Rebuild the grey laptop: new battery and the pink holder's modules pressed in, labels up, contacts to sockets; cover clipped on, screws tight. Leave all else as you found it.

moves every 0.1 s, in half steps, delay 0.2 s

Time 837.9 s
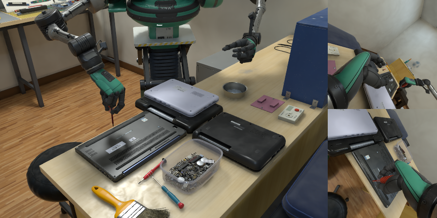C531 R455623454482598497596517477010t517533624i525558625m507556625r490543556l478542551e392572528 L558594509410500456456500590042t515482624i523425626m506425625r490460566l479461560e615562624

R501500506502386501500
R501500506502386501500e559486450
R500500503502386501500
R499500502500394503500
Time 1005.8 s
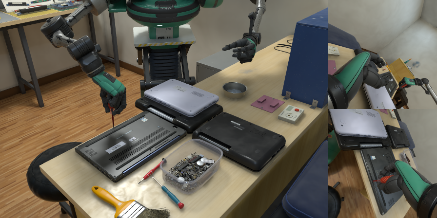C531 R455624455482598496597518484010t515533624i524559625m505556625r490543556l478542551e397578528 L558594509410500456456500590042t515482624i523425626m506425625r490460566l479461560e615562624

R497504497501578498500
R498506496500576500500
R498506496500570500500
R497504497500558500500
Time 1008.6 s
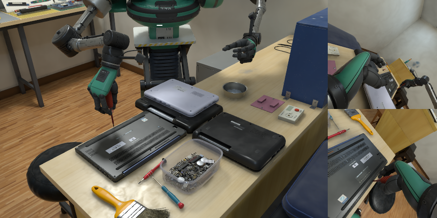C531 R453623454503598519453518414010t515533624i523559625m505556625r490543556l478542551e406588526 L558595508410500456456500590042t515482624i523425626m506425625r490460566l479461560e615562624

R506498502498392499500
R506500502498392499500
R503498503498394499500
R503498503498394499500
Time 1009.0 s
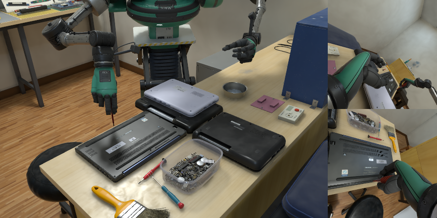C531 R454623454488598516526518405010t515533624i523559625m505556625r490543556l478542551e396582531 L558595509410500456456500590042t515482624i523425626m506425625r490460566l479461560e615562624

R503498503500392497500
R502498501501392498500
R500498503501394498500
R500498503500394497500
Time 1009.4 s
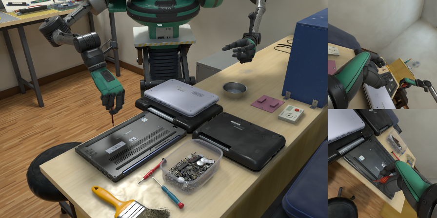C531 R454623454481598503585518451010t515533624i523559625m505556625r490543556l478542551e394579531 L558594509410500456456500590042t515482624i523425626m506425625r490460566l479461560e615562624

R500498503500394497500
R500498503500394500500
R499500502502394501500
R497500500502394501500
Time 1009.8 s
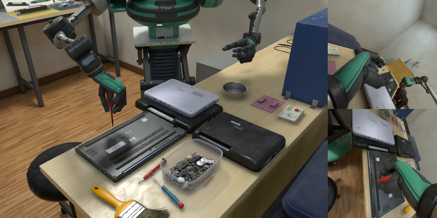C531 R455623455485598489595517524010t515533624i523559625m505556625r490543556l478542551e400578524 L558594508410500456456500590042t515482624i523425626m506425625r490460566l479461560e615562624

R496500502502394501500
R496500502502400501500e540470463
R497500500502436501500
hold
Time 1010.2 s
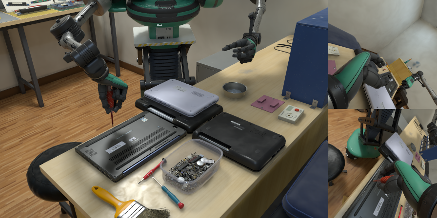C531 R455623455497598483552517584010t515533624i523559625m505556625r490543556l478542551e411576515 L558595508410500456456500590042t515482624i523425626m506425625r490460566l479461560e615562624

hold
hold
R502502501
R505504504
R502506504
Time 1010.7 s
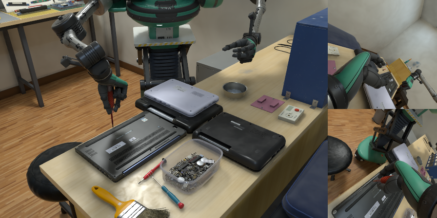C531 R454623455500599483535516592010t515533624i523559625m505556625r490543556l478542551e414573512 L558594508410500456456500590042t515482624i523425626m506425625r490460566l479461560e615562624

R499506502
hold
R500500500500498500500
hold
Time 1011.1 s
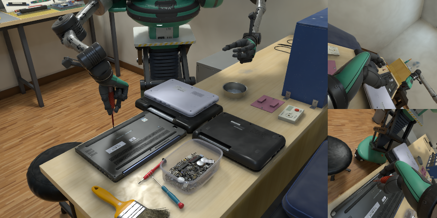C531 R455624455499598483535516592010t515533624i523559625m505556625r490543556l478542551e414573512 L558595508410500456456500590042t515482624i523425626m506425625r490460566l479461560e615562624

hold
R500500500500504500500
R500502500500516500500
R501504498498530499500
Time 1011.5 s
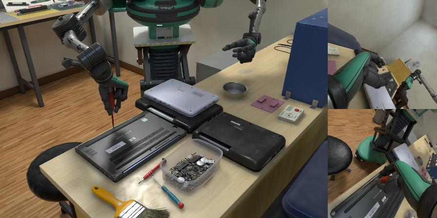C531 R455624455499599483534516593010t515533624i523559625m505556625r490543556l478542551e414573512 L558595508410500456456500590042t515482624i523425626m506425625r490460566l479461560e615562624

R501504498498546499500
R501504498500560500500
R501504498500572500500
R501504498500580500500
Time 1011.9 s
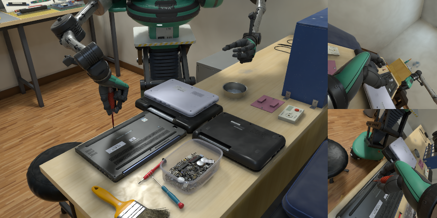C531 R455624455496598482552517584010t515533624i524559625m505556625r490543556l478542551e411574514 L558594509410500456456500590042t515482624i523425626m506425625r490460566l479461560e615562624

R501504498500582497500t503516495
R498506499500580497500
R498504499500570500500
R500504500500556500500
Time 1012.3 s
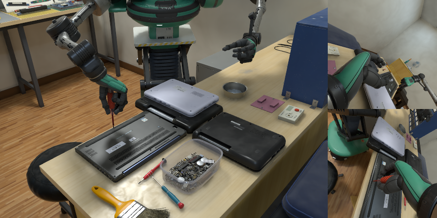C531 R455624455487598487588517544010t515533624i523558625m505556625r490543556l478542551e404577520 L558595509410500456456500590042t515482624i523425626m506425625r490460566l479461560e615562624

R500504500501534498500
hold
hold
R500504500500500500500
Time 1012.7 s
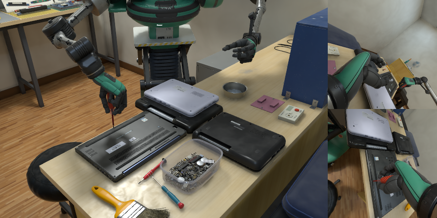C531 R455624454483598493598517506010t515533624i523559625m505556625r490543556l478542551e399579525 L558595509410500456456500590042t515482624i523425626m506425625r490460566l479461560e615562624

R500504500500502500500
R500506500500516500500
R500506500500532500500
R498504499500550500500
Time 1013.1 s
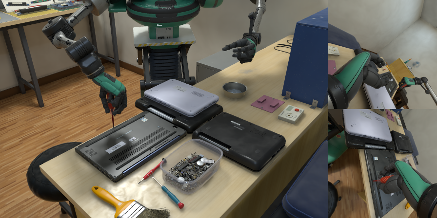C531 R455624454483598493599517503010t515533624i523559625m505556625r490543556l478542551e399579525 L558594509410500456456500590042t515482624i523425626m506425625r490460566l479461560e615562624

R498506499501564498500
R497506497501572498500
R497504497500576500500
R497504497500578500500
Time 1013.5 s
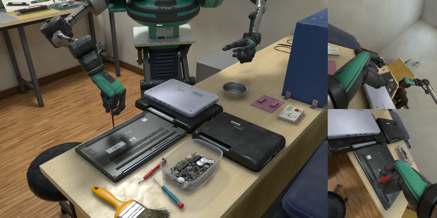C531 R455624454482598500592517465009t515533624i523559625m505556625r490543556l478542551e396579529 L558594509410500456456500590042t515482624i523425626m506425625r490460566l479461560e615562624

R498506499501576498500
R498506499501570498500
R497504500500558500500
R499504502502534501500
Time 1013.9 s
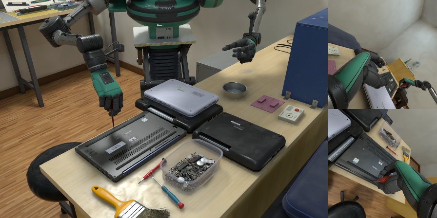C531 R454624454485598509561517423010t515533624i523559625m505556625r490543556l478542551e393580532 L558594509410500456456500590042t515482624i523425626m506425625r490460566l479461560e615562624

R500504500
R500504500500502500500
hold
hold
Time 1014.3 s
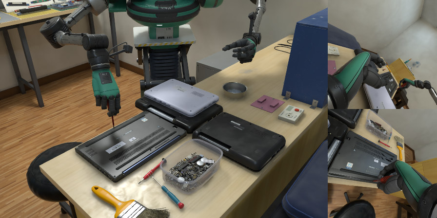C531 R454624454487598512544517412010t515533624i523559625m505556625r490543556l478542551e394581532 L558595509410500456456500590042t515482624i523425626m506425625r490460566l479461560e615562624

R500506500502504501500
R500506500502516501500
R499506502500530500500
R496504502500546500500
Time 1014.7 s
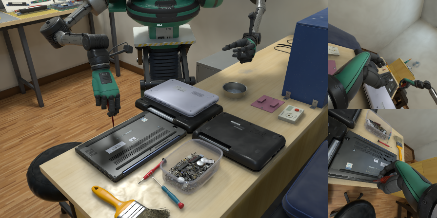C531 R454624454487598513541517410010t515533624i523559625m505556625r490543556l478542551e394581532 L558594509410500456456500590042t515482624i523425626m506425625r490460566l479461560e615562624

R496506502501560498500
R496506502502572501500
R496504502502578501500
R496504502502582501500
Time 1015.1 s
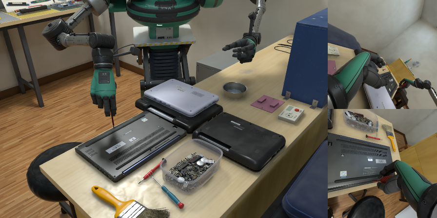C531 R454624454493598516507516402009t515533624i524559625m505556625r490543556l478542551e396583532 L558594509410500456456500590042t515482624i523425626m506425625r490460566l479461560e615562624

R496506502500580500500t501516495
R497504503502572501500
R499504502502558501500
R500504500502534501500
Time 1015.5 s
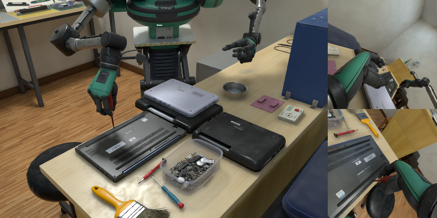C531 R453624454503598517453516413009t515533624i524559625m505556625r490543556l478542551e403587528 L558594509410500456456500590042t515482624i523425626m506425625r490460566l479461560e615562624

hold
hold
R499496502
R499488502500494500500
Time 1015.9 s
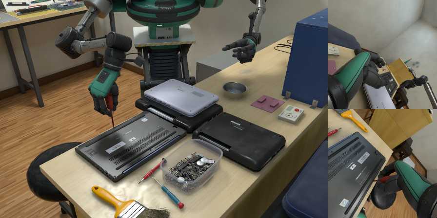C531 R453624455506598517436517425010t515533624i524559625m505556625r490543556l478542551e408590526 L558594509410500456456500590042t515482624i523425626m506425625r490460566l479461560e615562624

R501488498500458500500
R503494500500418500500
R503498503500396500500e441470529
R503498503500392500500
